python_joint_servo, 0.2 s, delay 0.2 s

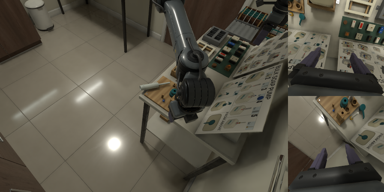R joints 12 4 43 73 7 -96 -16, 378 -489 1006, -7 22 -97, 56 82 14, 59. L joints 9 -4 -22 89 -2 -99 24, 458 73 1091, 0 0 -100, 0 100 0, 94. Torso joints 757. Base. Camera 423 -799 1505, -33 47 -82, 77 63 6
right.servo_j([0.216, 0.067, 0.751, 1.270, 0.126, -1.680, -0.275])
right.gripper.move(0.059)
left.servo_j([0.163, -0.072, -0.375, 1.557, -0.040, -1.735, 0.421])
left.gripper.move(0.094)
torso.move(0.757)
base.move(0.000, 0.000, 0.000)

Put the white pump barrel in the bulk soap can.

right.servo_j([0.193, 0.046, 0.951, 1.204, 0.185, -1.662, -0.251])
